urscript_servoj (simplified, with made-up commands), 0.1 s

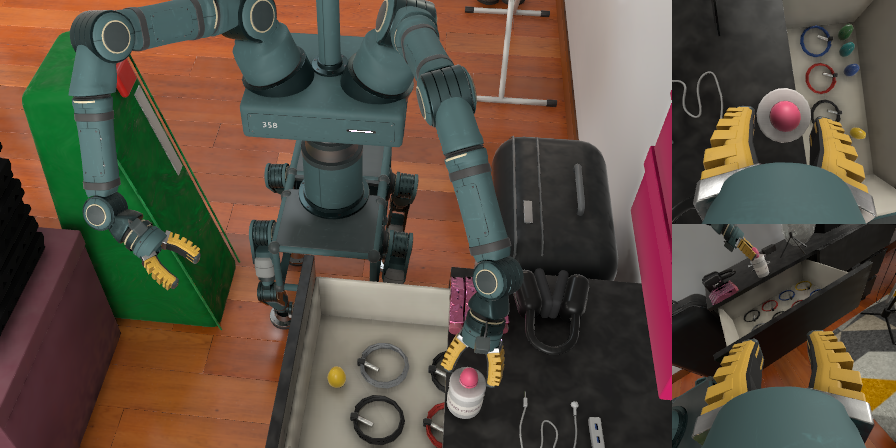R joints 29 54 4 92 63 54 42, 614 -214 338, 37 85 -38, 89 -44 -12, 48. L joints 7 67 -31 59 47 34 112, 754 362 292, 46 -14 -88, -29 -96 0, 58. Torso joints 95. Camera 1527 245 1571, -65 -11 -75, -13 99 -3
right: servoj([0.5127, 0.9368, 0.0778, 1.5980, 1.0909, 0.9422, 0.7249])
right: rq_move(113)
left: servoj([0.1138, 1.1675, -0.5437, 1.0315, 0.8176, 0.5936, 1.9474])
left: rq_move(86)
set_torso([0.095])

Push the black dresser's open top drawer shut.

right: servoj([0.4634, 1.0077, 0.0846, 1.6091, 1.1386, 0.7802, 0.6590])
right: rq_move(230)
left: servoj([0.1102, 1.1527, -0.5441, 1.0476, 0.8165, 0.5936, 1.9432])
left: rq_move(89)
